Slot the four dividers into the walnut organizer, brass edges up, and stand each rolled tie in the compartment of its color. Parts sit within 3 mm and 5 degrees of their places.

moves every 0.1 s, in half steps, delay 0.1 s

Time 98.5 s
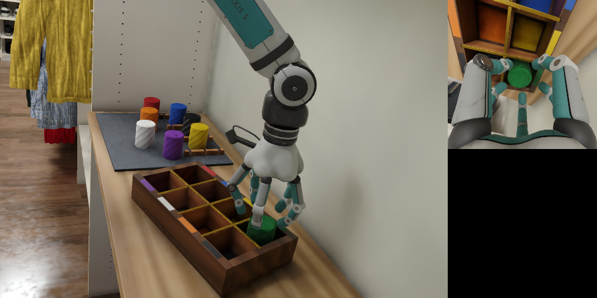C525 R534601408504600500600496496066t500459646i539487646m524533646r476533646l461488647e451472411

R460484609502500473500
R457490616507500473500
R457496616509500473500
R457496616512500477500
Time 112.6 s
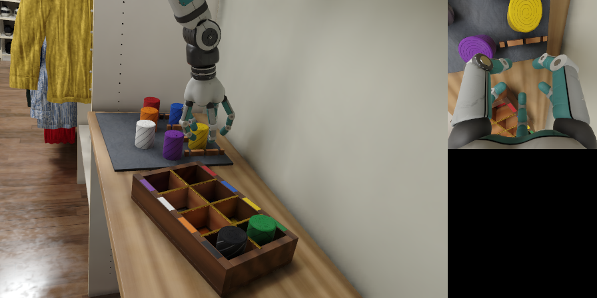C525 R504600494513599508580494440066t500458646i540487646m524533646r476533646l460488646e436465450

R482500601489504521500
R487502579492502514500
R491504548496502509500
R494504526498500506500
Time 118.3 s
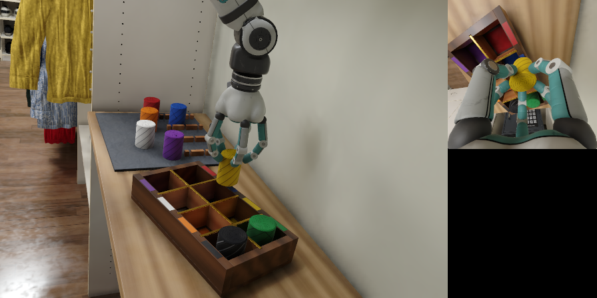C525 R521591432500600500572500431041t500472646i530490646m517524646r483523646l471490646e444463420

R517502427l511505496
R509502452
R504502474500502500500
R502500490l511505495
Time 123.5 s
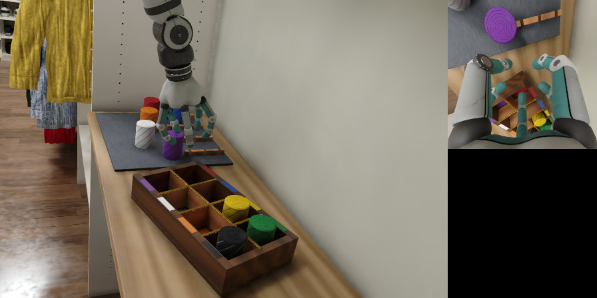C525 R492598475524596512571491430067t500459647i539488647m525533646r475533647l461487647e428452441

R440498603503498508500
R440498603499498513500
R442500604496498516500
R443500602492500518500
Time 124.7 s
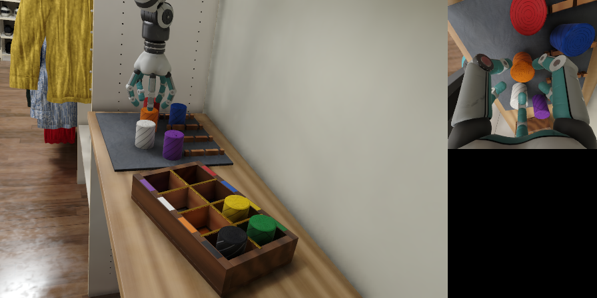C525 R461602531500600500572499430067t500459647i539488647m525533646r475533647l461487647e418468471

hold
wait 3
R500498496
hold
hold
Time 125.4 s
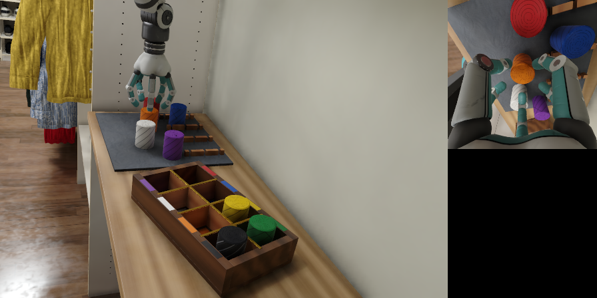C525 R461602531500600500572500430067t500459647i539488647m525533646r475533647l461487647e418468471

hold
R499504497
R499510497
R499520497
R499526497t500502500i498501500m499499500r502498500l503501500
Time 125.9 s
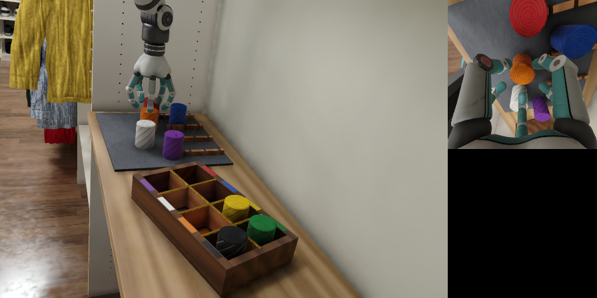C525 R461603531500600500572500430067t500459647i539488647m525533646r475533647l461487647e419469472

R499524497t500505500i495502500m497496500r503496500l506502500
R499514497500500500500t500505500r503496500
R499504497t500504500i496501500m497496500r503497500
Rt500503499i496501499m498498499r503497499l504501499
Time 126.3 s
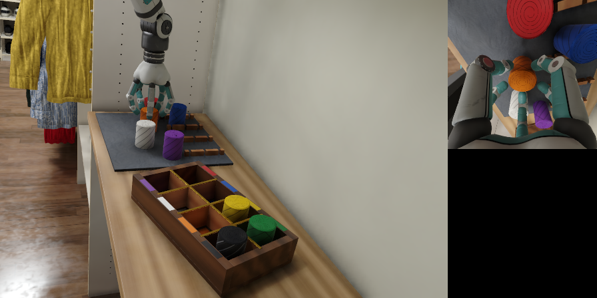C525 R461609531500600500572500430059t500463647i535489647m523531646r478530647l465489647e420472473

R499498497t500506498i491502497m495494498r505493497l509503497
Rt500503500i497501500m499499500r501498500l503501500
Rt500503501i501499501m498498501r502497501l499500501
Rt500499500i499500499m500500501r500499500l502500499
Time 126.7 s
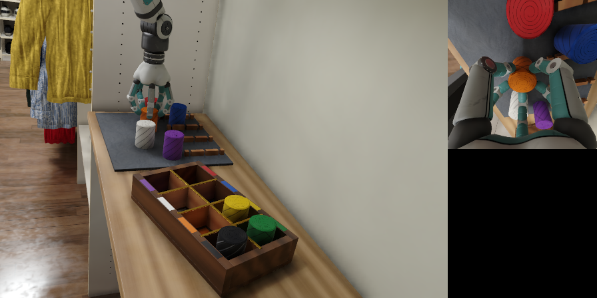C525 R461609531500600500572500430049t500467646i531490646m519527645r481526646l470490646e420472473

Rt500503498i493502497m497495498r503495498l507502497
Rt500507497i489504496m494492496r506492496l511503496
Rm494492496r506492496
Ri490503497r506492496l510503496
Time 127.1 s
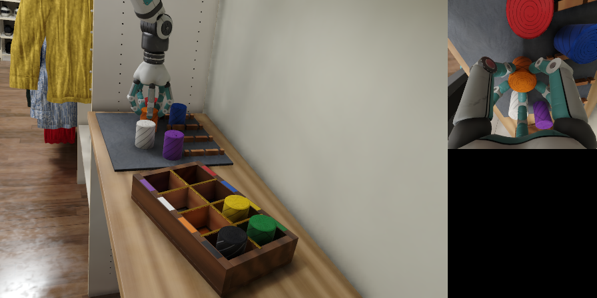C525 R461609531500600500572500430047t500468646i530491646m519526646r482525646l471491646e420472473

hold
hold
R499484497i492502497l508503497
R500466496t500506497
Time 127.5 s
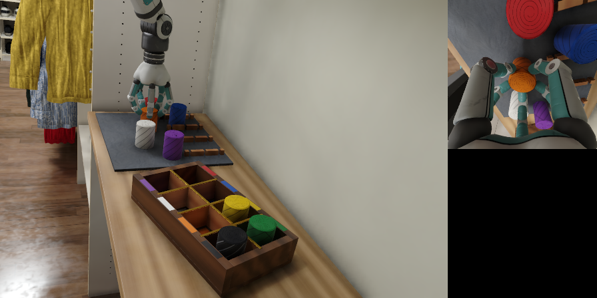C525 R461609531500600500572500430046t500468646i529491645m518526645r482524645l472491645e420471473

R502440490
R507422479
R518418451
R529428419
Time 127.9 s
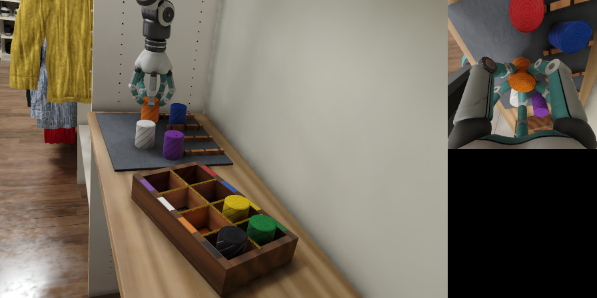C525 R463595528501600500572500430046t500469645i529491645m518525645r483524645l472491645e417461466

R538446397
R543462386
R545476380
R546486378
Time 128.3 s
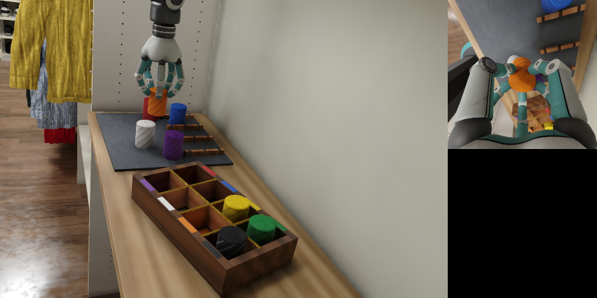C525 R471585505500600501572500430045t500469645i528491645m518525645r483524645l472491645e418451451

R546492378
R544496377
R544498377
R546498378
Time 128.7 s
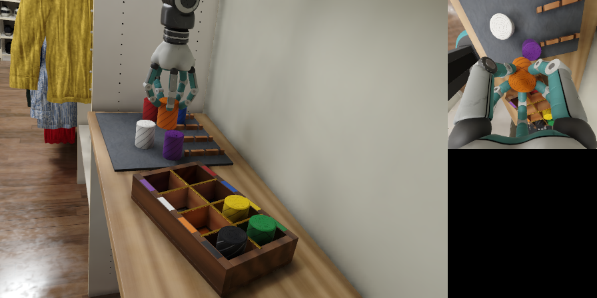C525 R481584479500600501572500430045t500469645i528491645m518525645r483524645l472491645e422447439

R546498378
R546496378t500506498i493501498l507502498
R544498377
R544498377
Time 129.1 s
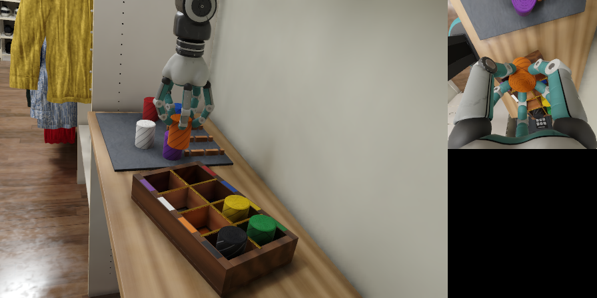C525 R492584453500600501572500430045t500469645i528491645m518525645r483524645l472491645e426447428

R546500378
R546504378
R546510378
R543514384
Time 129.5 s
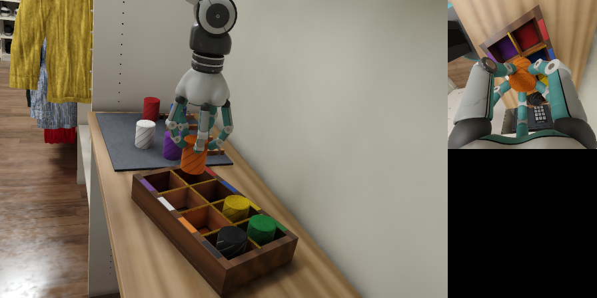C525 R502585426500600501572501430045t500468645i528491646m518525645r483524645l472491646e432450416

R536522402
R526528426
R514528456
R506520481
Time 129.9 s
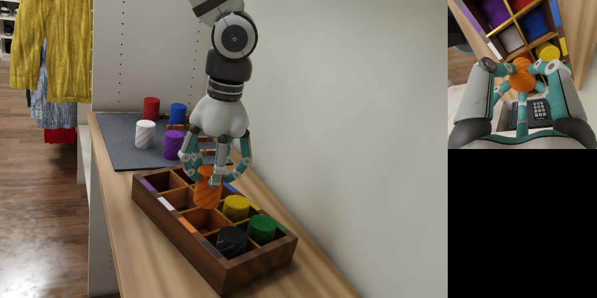C525 R509589408500600501572501430045t500469645i528491646m518525645r483524645l472491646e437454410

R500510496
Rt500507497r506494496l506503497
R498498499
hold
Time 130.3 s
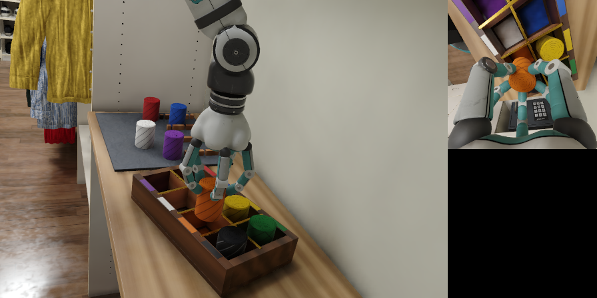C525 R510592406500600500572500430045t500469645i528491646m519525645r483524645l472491645e439456409

hold
hold
R499498502
hold
R497498501
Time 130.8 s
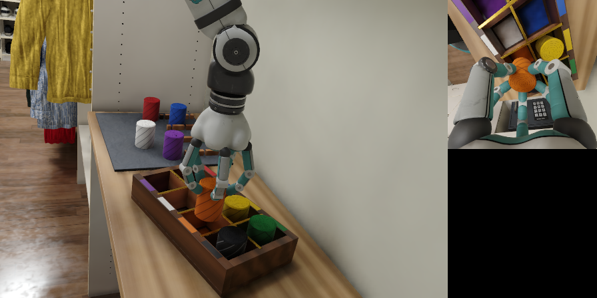C525 R510593406500600500572500430045t500469645i528491646m519525645r483524645l472491645e439456409

Rm494494497l506502498
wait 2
R498506499
R496516498
R496532498
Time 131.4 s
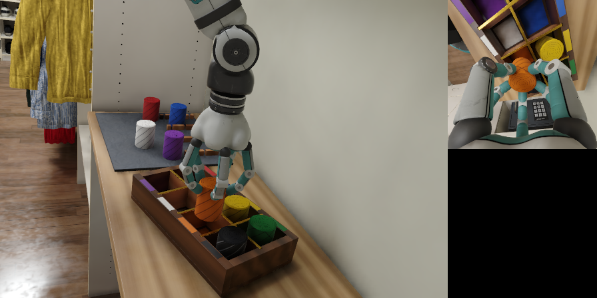C525 R510593406500600500572500430045t500469645i528491646m519525645r483524645l472491645e439456409

R496544498
R498550499
R498548499
R498536499r505493496l506501498
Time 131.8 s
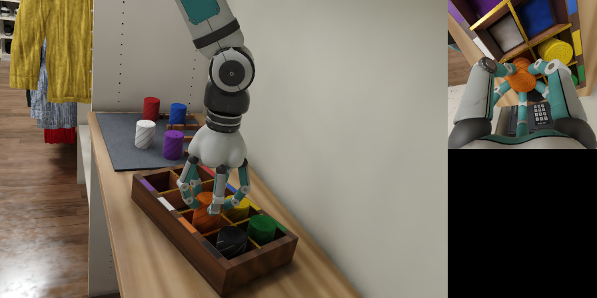C525 R509602406500600500572500430045t500469645i528491646m518525645r483524645l472491645e444461409

R498522499
R498508499
R498500499t500505498i495501498m496495498r504495498l505501499
Rt500502499i498500499m499498499r501499499l502501499
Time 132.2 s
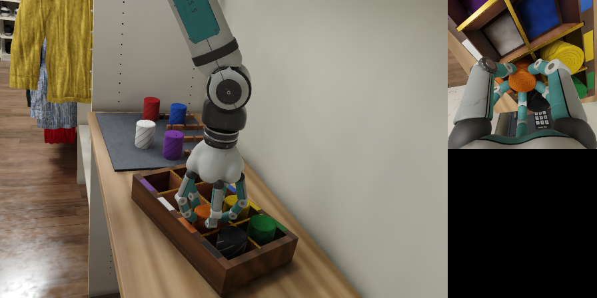C525 R509608406500600500572500430045t500469645i528491646m518525645r483523644l472491645e446465409

Rt500499500i501500500m501500500r500501500l500501500
Rm501501500l499500500
Rt500499500i501500500r500501500
Rt500499500m500501500l499499500
Rt500497500i503499500m502503500r498502500l497499500
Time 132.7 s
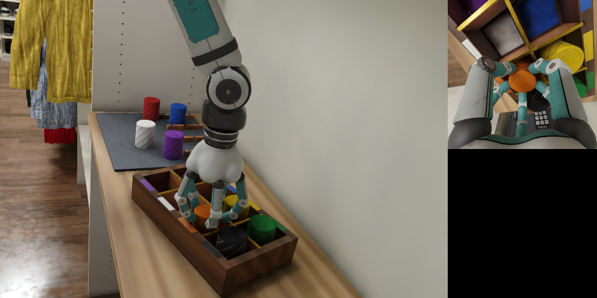C525 R509608406500600500572500430049t500467645i531490646m520527646r482526645l470490646e446465409

hold
Rt500499500m501502500
Ri502499500r499501500l498499500
Rt500499501i503499501m501501501r498502501l497499501
Rt500498501r498503501l497499501
Rt500497501m501501501
Ri502499500m501501500r498502501l498499500
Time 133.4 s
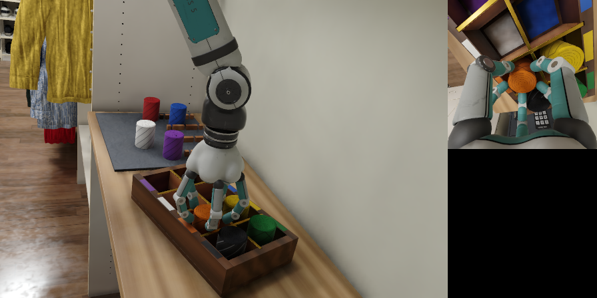C525 R509608406500600500572500430058t500463646i535489647m522530646r479530646l465489647e446465409

hold
R498496499
R498486499
R497474503t500498500i502500500m501502500r499502500l498499500
R489468515t500497500i503499500m502503500r498503500l497499500
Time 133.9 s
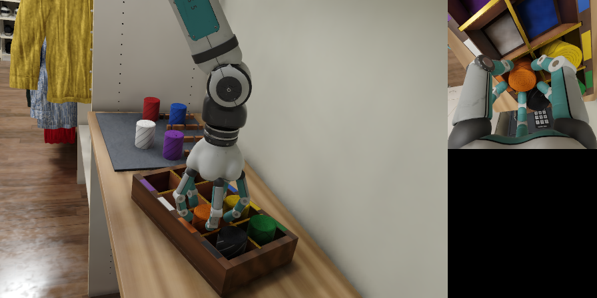C525 R509605406500600500572500430061t500462646i537488647m523531646r477531646l463488646e445463409

R479468535500498496500t500497500
R467474564500498489500
R455484589502500486500
R447492603503500482500
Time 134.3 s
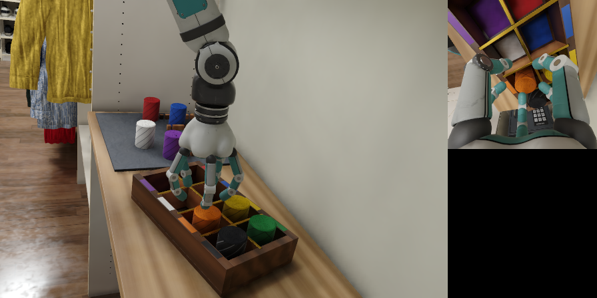C525 R503600419507600500572495431067t500459646i539487647m524534646r476533646l461487647e438456416

R444496609506500481500
R444498609508500486500
R444498609508500490500
R444500609508500497500
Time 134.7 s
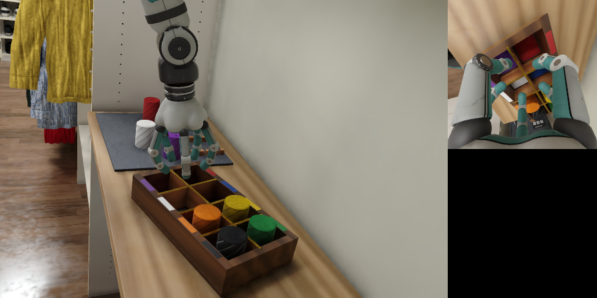C525 R492600444518598504571490430067t500459646i540487647m525534646r476533646l461487647e431450427

R445500612508500501500
R445498612507498503500
R446498610504498506500
R446498610503500510500
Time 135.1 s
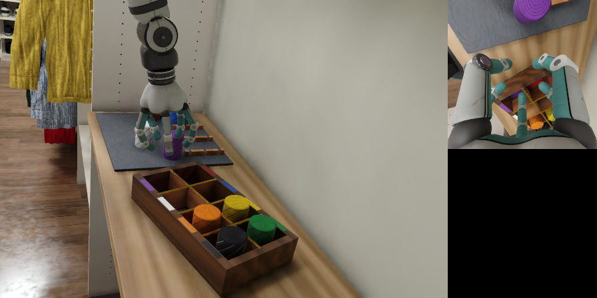C525 R480600468517598508572493430067t500459646i540487647m525534646r476533646l461487647e425450439

R446500610498500514500
R448498611495500517500
R450498607493500517500
R456500590492500514500
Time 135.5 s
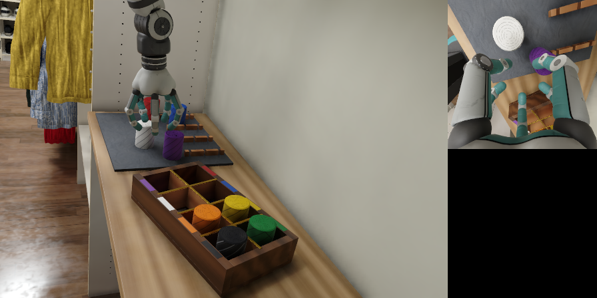C525 R468600493506600504572499430067t500459646i540487647m525534646r476533646l461487647e421453452

R465504570493500512500
R477504545
R488504523498500504500
R495502507
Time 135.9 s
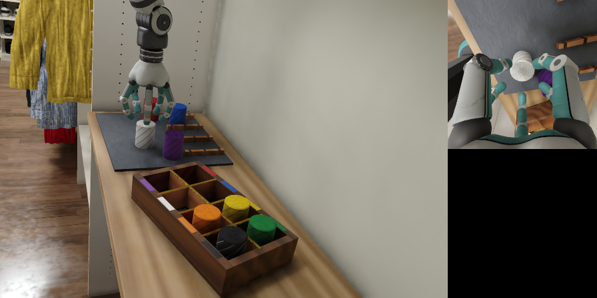C525 R463601504500600500572500430067t500459646i540487647m525534646r476533646l461487647e420457459

R497500501
hold
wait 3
R500498496
hold
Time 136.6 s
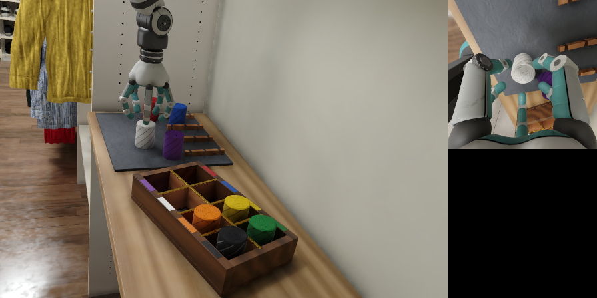C525 R463602504500600500572500430067t500459646i540487647m525534646r476533646l461487647e420458459

hold
hold
R499502497
R501510498
R501522498
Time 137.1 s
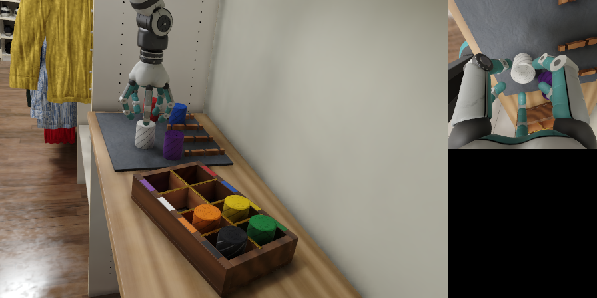C525 R463602504500600500572500430067t500459646i540487647m525534646r476533646l461487647e421458459

R501528498t500501500i498501500m499499500r501499500l501501500
R500524496t500505500i495502500m497496500r503496500l505502500
R499514497
R497506497t500505500i495501500r503496500l505501500
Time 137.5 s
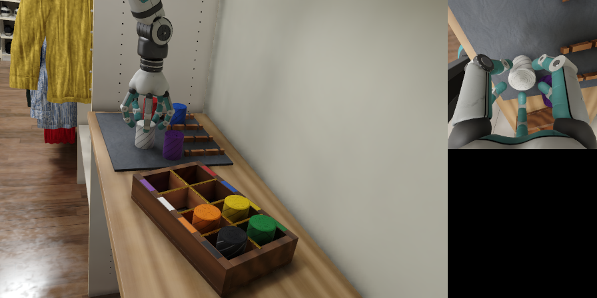C525 R463608504500600500572500430060t500462646i536488647m523531646r478531647l464489647e423462462

Rt500501500
R499498497t500505499i493502498m496494498r504494498l507502498
Rt500502500i498501500m499498500r501498500l502501500
Rt500504500i496502500m498497500r503497500l504501500
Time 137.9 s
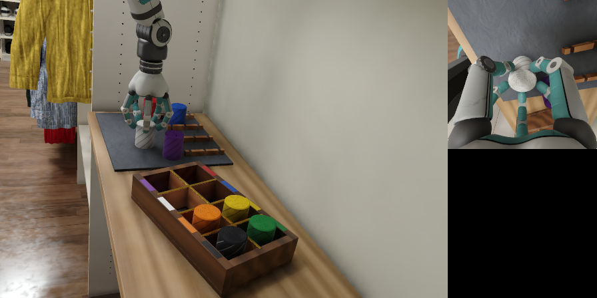C525 R463609504500600500572500430052t500466646i532489646m520528646r480527646l468490646e423462462

Rt500499501i501500501m498498501r499502501l498500501
hold
Rt500501500i498500499m500501500r500499500l501500500
Rt500505498i493502498m498497498r504495498l506502498
Rt500508497i489504496m495493496r507491496l511503496
Rt500509496i487504495m493490495r508489495l513504495
Rt500508497
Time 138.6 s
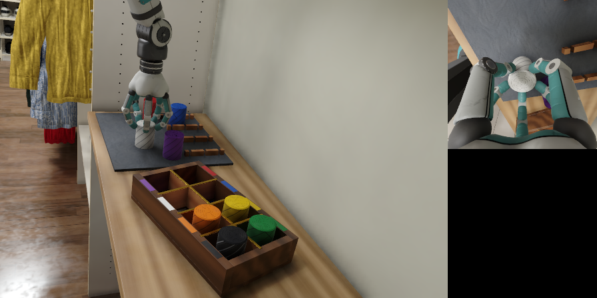C525 R463609504500600500572500430048t500468646i530491646m519526646r481526646l470490646e423462462

hold
Ri490503496r506492496
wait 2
R499484497
R499470497
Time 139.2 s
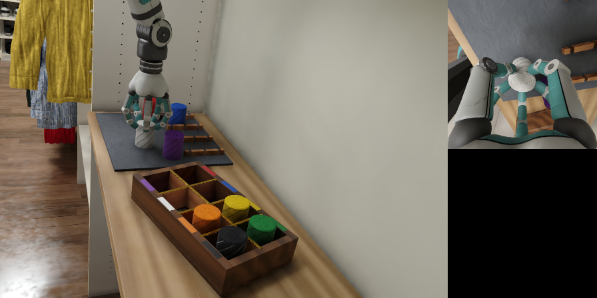C525 R463608504500600500572500430045t500469646i527491645m518525645r483524645l471491646e423461461

R502452490
R507442477
R519442449
R531452420
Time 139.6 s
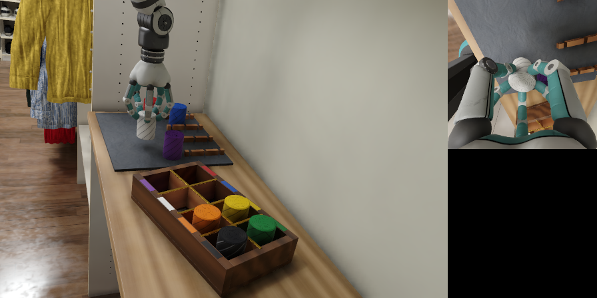C525 R465598501500600500572500430045t500469646i527491645m518525645r483524645l472491646e420454454

R541466400
R546478389
R545486385
R545490385
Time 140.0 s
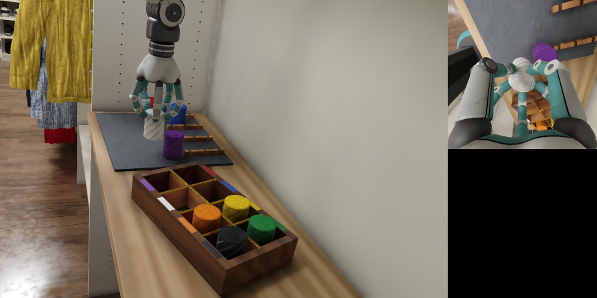C525 R474592479500600500572501430045t500469646i527491645m518525645r483524645l472491645e422449442

R545494385
R545498385
R545500385
R545500385
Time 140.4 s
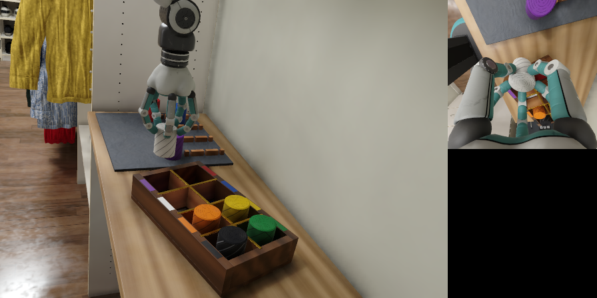C525 R484591454500600501572501430045t500469646i527491645m518525645r483524645l472491645e427448430

R546500387i493503497m493493497l509502497
R545500391
R537502405
R529502425
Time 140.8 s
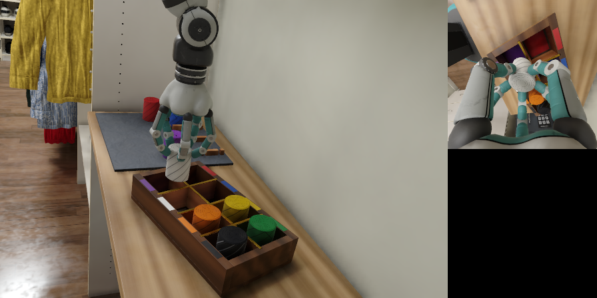C525 R493591433499600501572501430045t500469646i527492645m518525645r482524645l472491646e431449422

R518504451
R510502471
R503500488
hold
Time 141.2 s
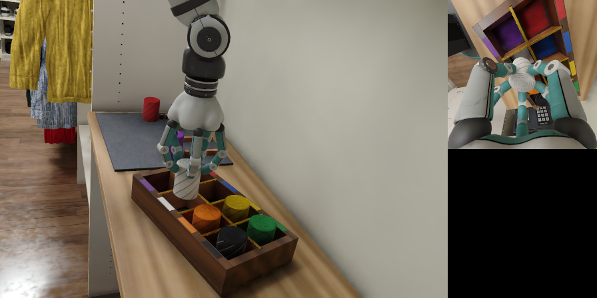C525 R498592421500600500572500430045t500469646i527492645m518525645r482524645l472491646e433451416

hold
hold
hold
R498500499
R497500501i493501497m494492497r506494497l508503496
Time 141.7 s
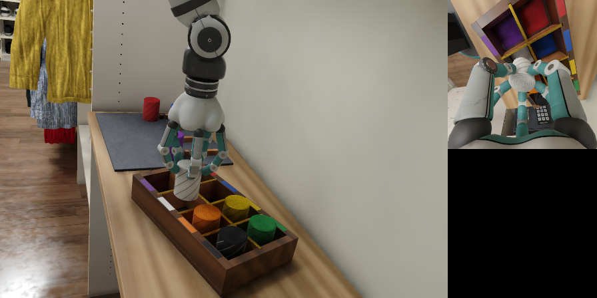C525 R498592421500600500572500430045t500469646i527492645m518525645r482524645l472491646e434451416

hold
hold
hold
R499506497
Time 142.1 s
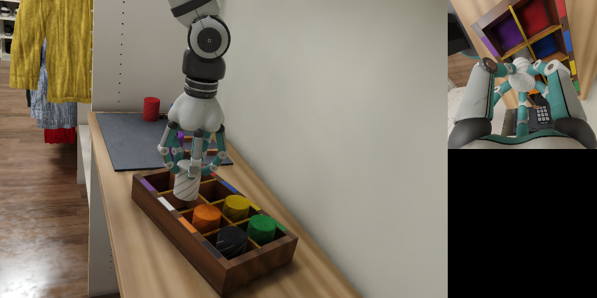C525 R498593421500600500572500430045t500469646i527491645m518525646r483524645l472492645e434451416

R497516497
R497532497
R498542499501500498500
R498548499
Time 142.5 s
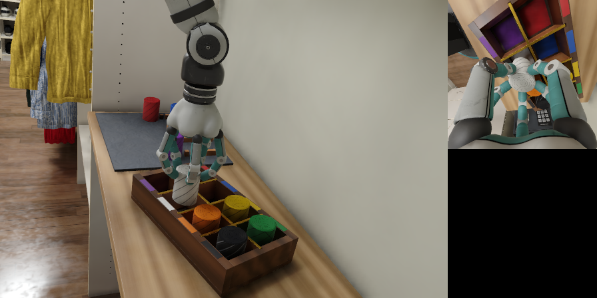C525 R498598421500600500572500430045t500469646i527491645m518525646r483524645l472492645e437455416

R498546499
R499534497
R498522499
R498510499
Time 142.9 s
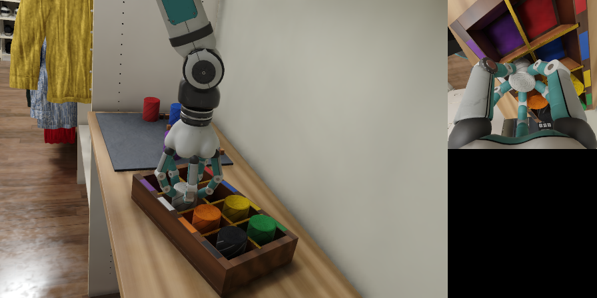C525 R498607421500600500572500430045t500469646i527491645m518525646r483524645l472492645e442459417

Rt500506498i495502498m494494497r504495498l506501498
Rt500502499i498501499m498498499r501498499l502500499
Rt500499500i501500500m501500500r500501500l499500500
Rm501501500
Rt500499500r500501500
